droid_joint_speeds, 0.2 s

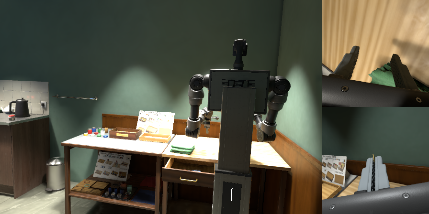R joints 15 -3 -22 124 -11 -46 9, 576 -19 1285, 87 50 3, 49 -87 5, 3. L joints 9 4 -7 111 -35 -86 -46, 537 194 998, 55 -2 -84, -84 -1 -55, 56. Torso joints 939. Base. Camera -1502 104 1423, 96 25 -12, 26 -97 3

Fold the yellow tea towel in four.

[0.00, 0.00, 0.00, 0.00, 0.00, 0.00, 0.00, 0.97, 0.00, 0.00, 0.00, 0.00, 0.00, 0.00, 0.00, 0.50, 0.000, 0.000, 0.000, 0.00]
